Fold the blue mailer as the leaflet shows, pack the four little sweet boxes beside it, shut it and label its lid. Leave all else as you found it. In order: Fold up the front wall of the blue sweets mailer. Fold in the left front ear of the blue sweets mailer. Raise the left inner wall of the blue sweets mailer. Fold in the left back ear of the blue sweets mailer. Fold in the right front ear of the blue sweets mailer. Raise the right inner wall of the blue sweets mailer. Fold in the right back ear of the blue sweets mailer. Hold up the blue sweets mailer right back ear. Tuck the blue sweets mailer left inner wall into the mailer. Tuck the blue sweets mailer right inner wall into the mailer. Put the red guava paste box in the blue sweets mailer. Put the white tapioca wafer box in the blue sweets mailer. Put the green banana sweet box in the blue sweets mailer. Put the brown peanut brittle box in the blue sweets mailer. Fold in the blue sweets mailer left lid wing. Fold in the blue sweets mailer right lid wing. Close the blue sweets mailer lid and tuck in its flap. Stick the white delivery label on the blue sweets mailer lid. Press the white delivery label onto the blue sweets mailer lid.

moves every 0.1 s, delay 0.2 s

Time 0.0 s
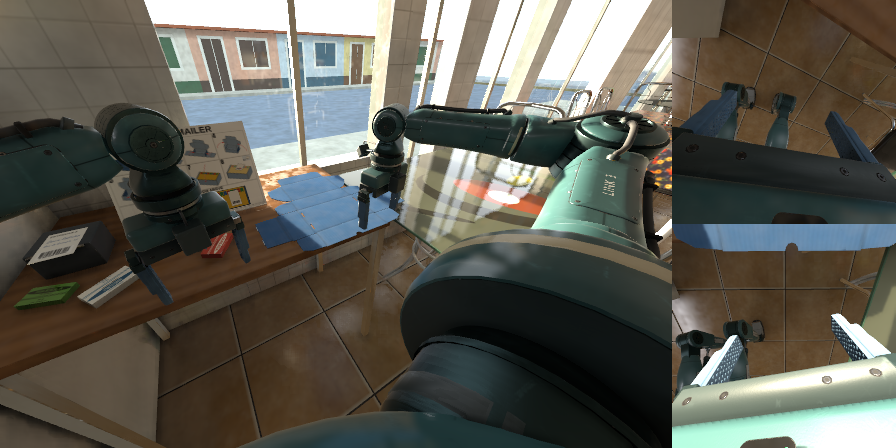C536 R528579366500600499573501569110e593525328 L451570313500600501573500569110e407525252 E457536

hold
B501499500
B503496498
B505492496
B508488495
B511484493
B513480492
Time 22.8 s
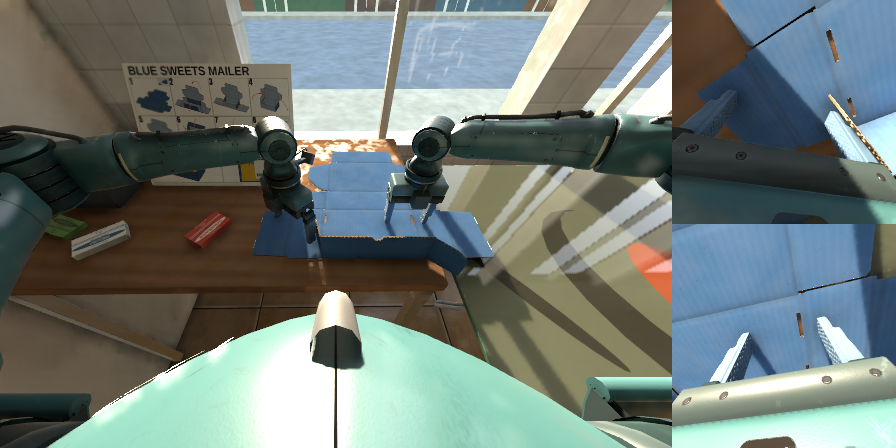C548 R544604345499600501600501500079e604531302 L479601341500600500579500439110e413541309 E500549

L519502484500481500500e510500504
L515501482500481500500e505498502
L510501482500480500500e502497501
L507502481499480500500e500502500
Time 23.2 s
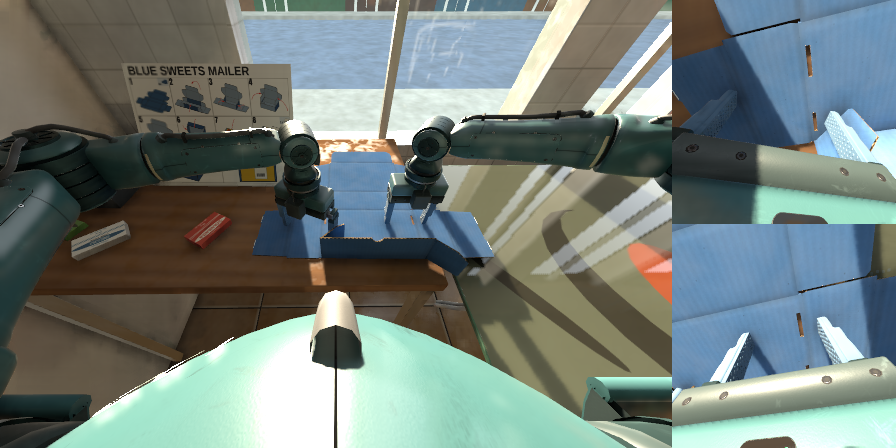C548 R544604345499600501600501500079e604531302 L488601335500600500593500464110e418541311 E500549

L505501483499480500500e500501500
L504500486500482500500
L502501492500489500500
L499501500499496500500
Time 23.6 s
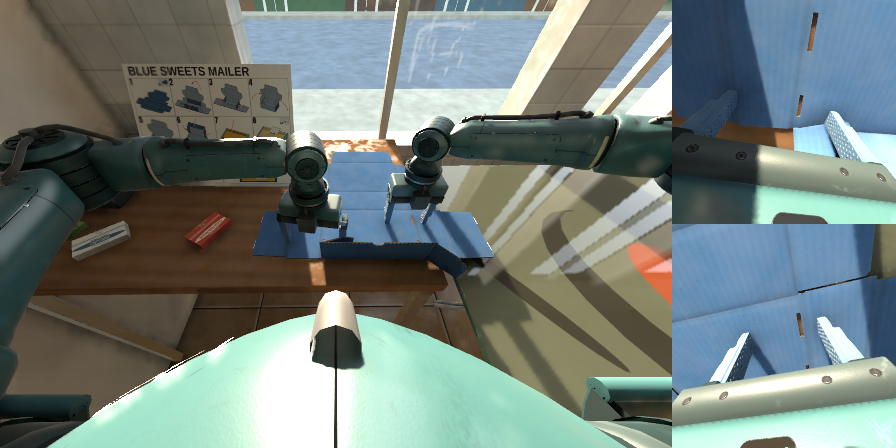C548 R544604345499600501600501500079e604531302 L491601327500600501600500493110e418541311 E500549

L492502515
L482502528
L469501533
L460499532
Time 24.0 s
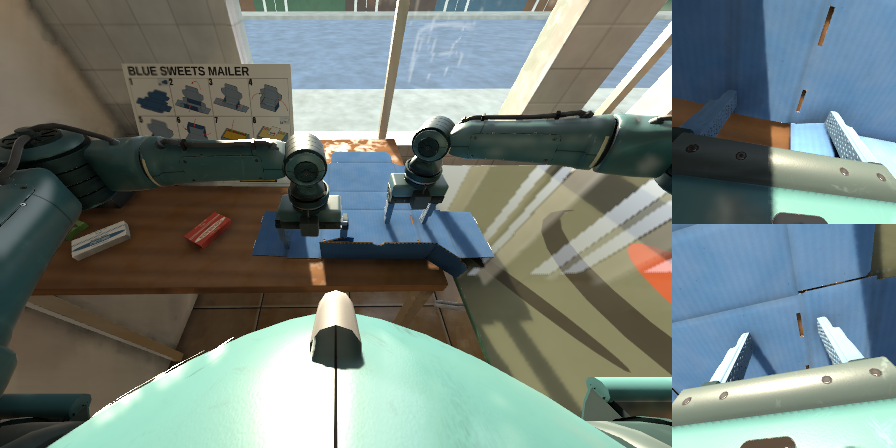C548 R544604345499600501600501500079e604531302 L489601330500600500600500499110e415542310 E500549

L459499531500500497500
L464499530500500494500
L476503525
L488506518
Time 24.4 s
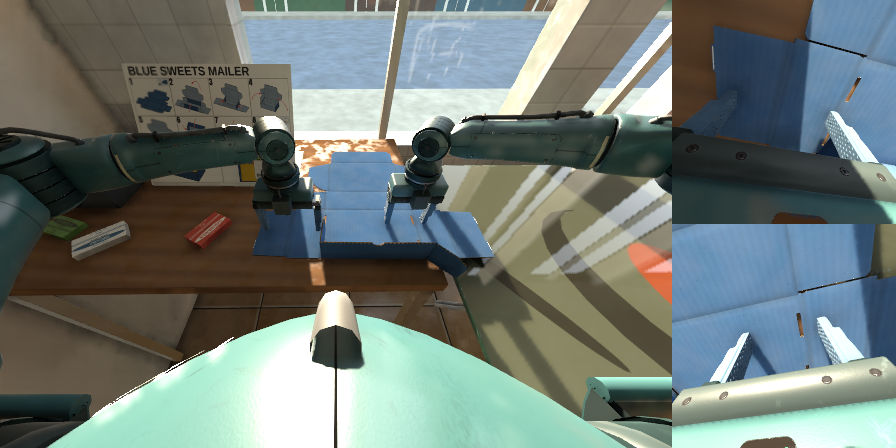C548 R544604345499600501600501500079e604531302 L473600343503600500600497499110e405542304 E500549

L497508510500500500500
L501509504
L501507501
L501505501
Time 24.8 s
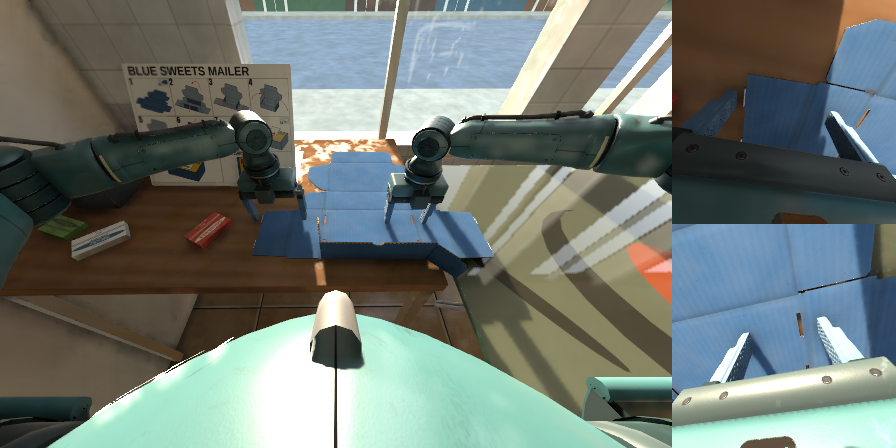C548 R544604345499600501600501500079e604531302 L468602349506600500600494499110e404543304 E500549

hold
hold
L506502501
L511501501e506496504
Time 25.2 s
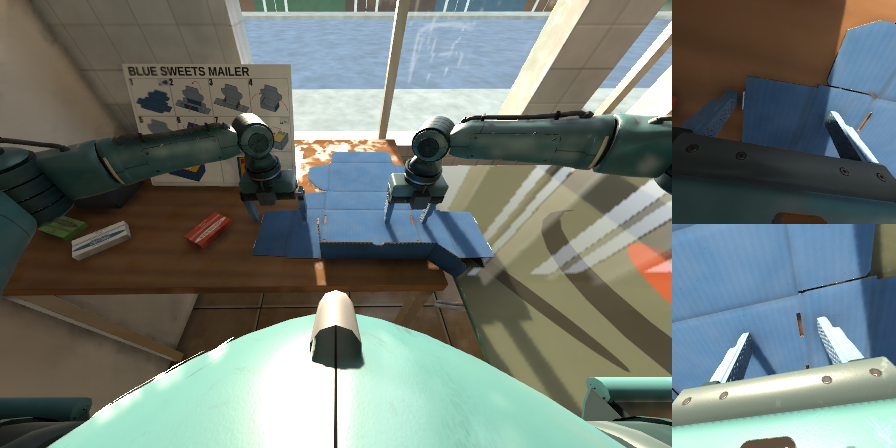C548 R544604345499600501600501500079e604531302 L468603349505600501600495499110e404543304 E500549

L513500501e505497503
L510499501
L511495501
L511489501
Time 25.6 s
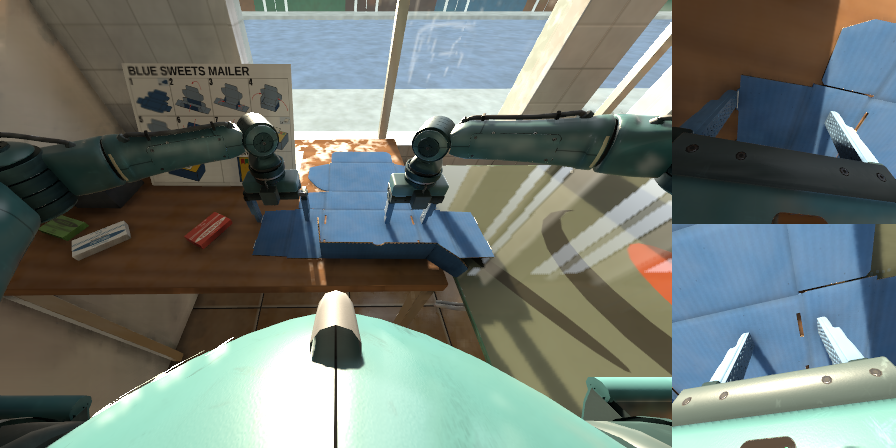C548 R545604345500600501600500500079e604531302 L470603349504600500600496500110e407542305 E500549

L512485501
L514483501
L516484501
L517485501
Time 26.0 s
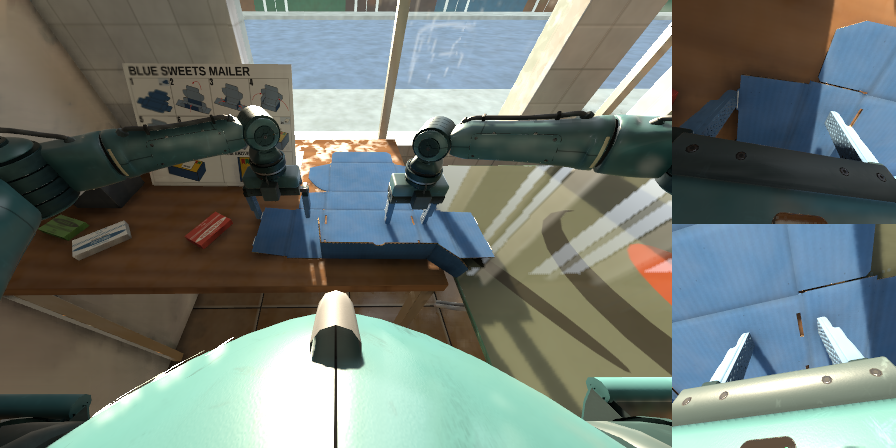C548 R545604345500600501600500500079e604531302 L470598349503600500600497500110e407540306 E500549

L519486501
L519489501
L515496501
hold
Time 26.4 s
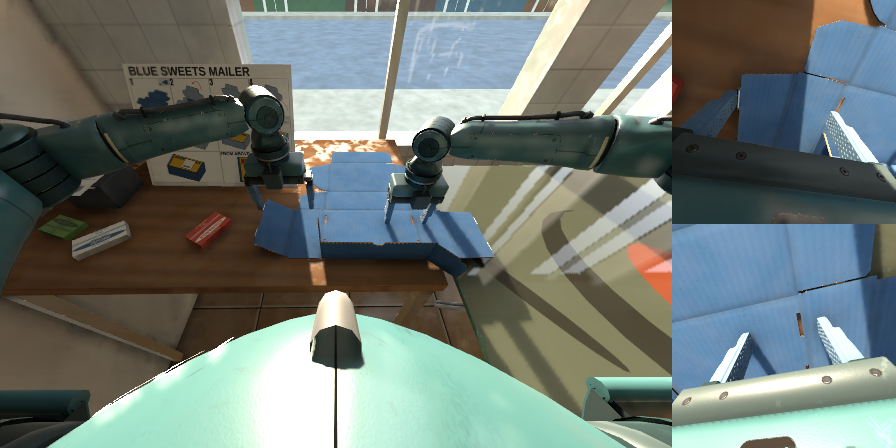C548 R545604345499600501600501500079e604531302 L474590349503600500600497500110e411537308 E500549

L507504501
hold
L504506501
L489513501
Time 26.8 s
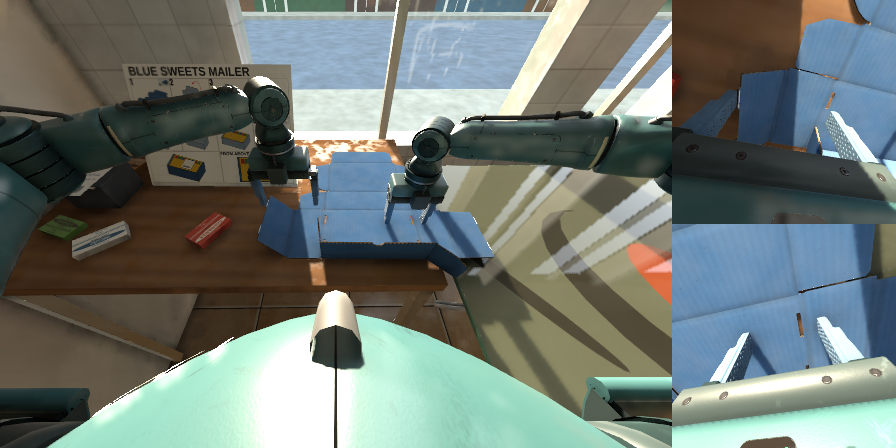C548 R545604345499600501600501500079e604531302 L476589349503600500600497500110e411537308 E500549

L476521501
L479529501e481510489
L493531501
L506522501
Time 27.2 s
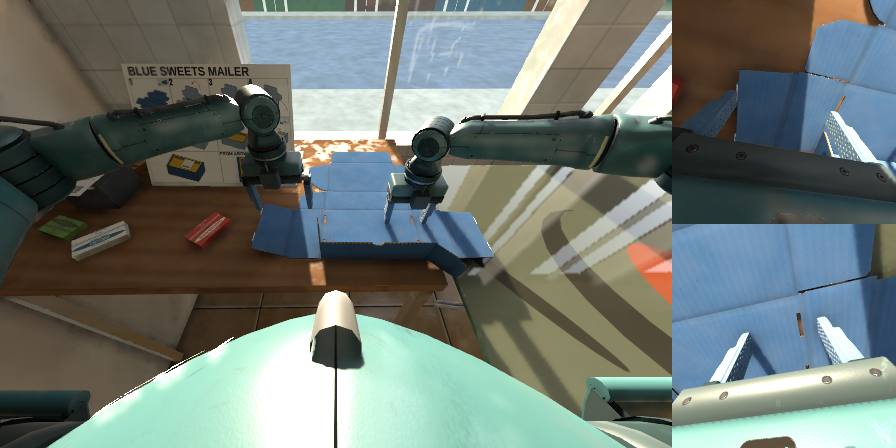C548 R544604345499600501600501500079e604531302 L469594349505600500600495499110e405540305 E500549

L512509501
L511495501
L512486501
L515480501
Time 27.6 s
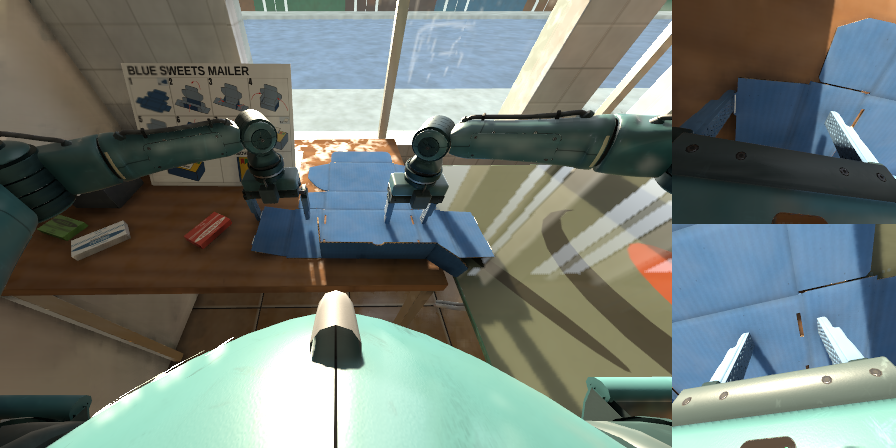C548 R545604345500600501600500500079e604531302 L470601349505600500600495500110e407541306 E500549

L517477501
L518475501
L518474502500500498485
L522469502500500493500
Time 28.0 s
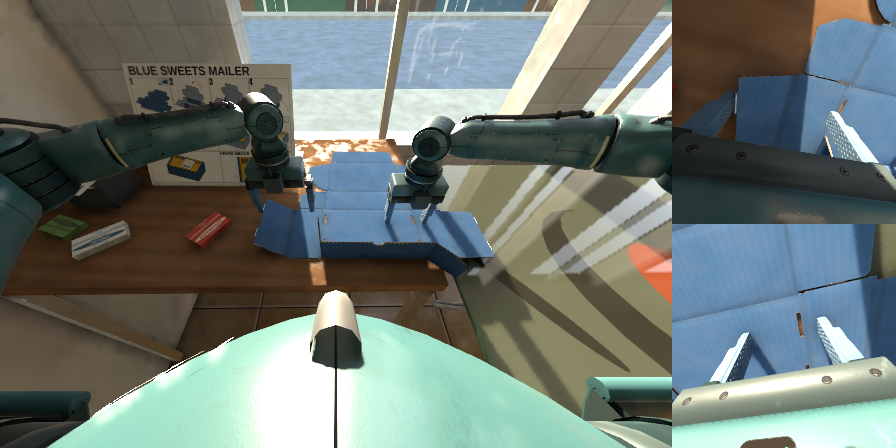C548 R545604345499600501600501500079e604531302 L475592349505600500600495499110e410537308 E500549

L526465502500500489472
L527467502500500486500e503490501
L527473502499500486475
L528480501499500486500
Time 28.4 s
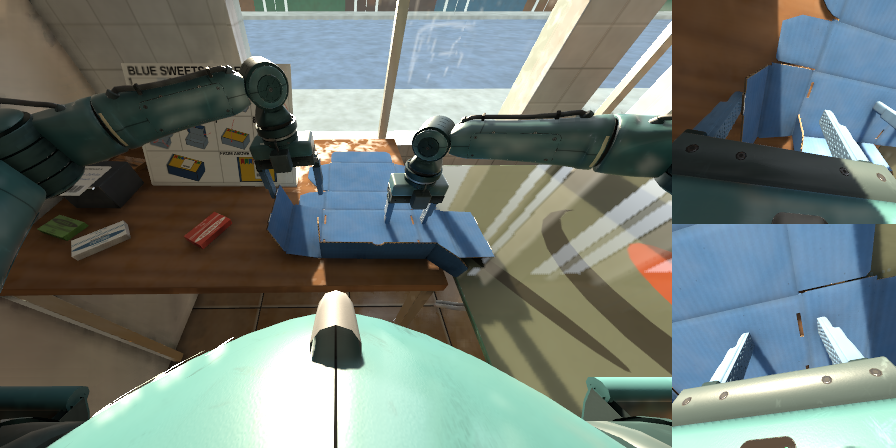C548 R544604345499600501600501500079e604531302 L484578349516599501599484499085e412533309 E500549

L529486501500500485483
L530492501500500486500
L531497502500500487489
L530502502499500488500
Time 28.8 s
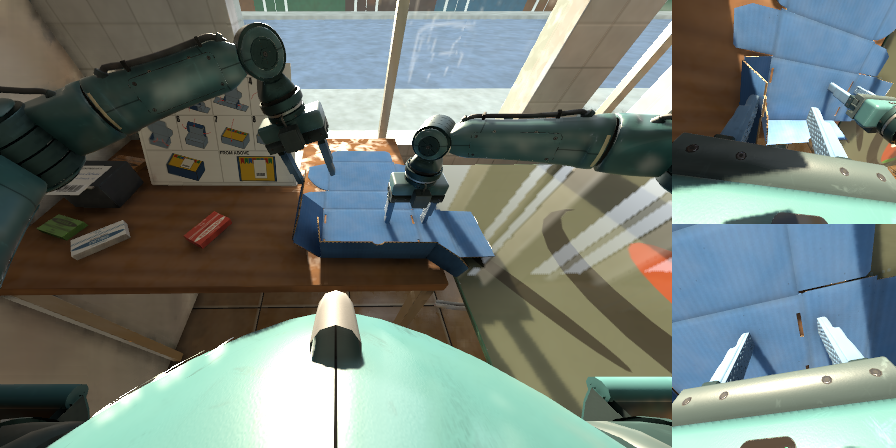C548 R544603345499600501600501500079e604530302 L495569348536593500593464499055e414534309 E500549

L527506501499500488494
L524509501500500489500
L518509501500500492505
L495501502500500500500
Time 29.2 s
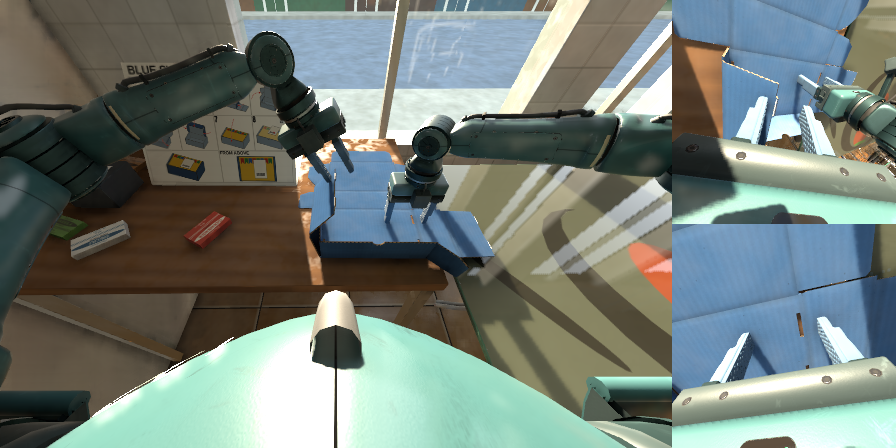C548 R544603345499600501600501500079e604530302 L507569348552586500586448500040e416540310 E500549

L471493502500500509507e488484496
L457494503500500514500
L454502502499500516510
L456512502499500517500
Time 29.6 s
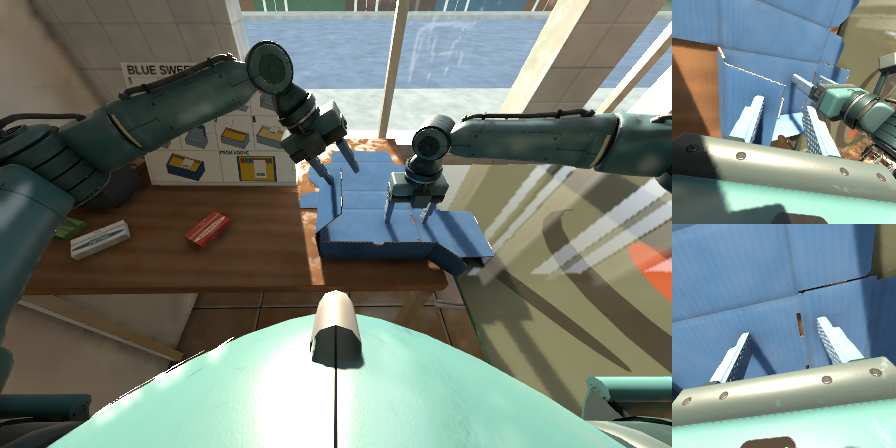C548 R544603345499600501600501500079e604530302 L502568348548588501588452499050e413536309 E500549

L462517506500500517511
L475517524500500516500
L490515541500500513540
L507520539499500512540e542494516
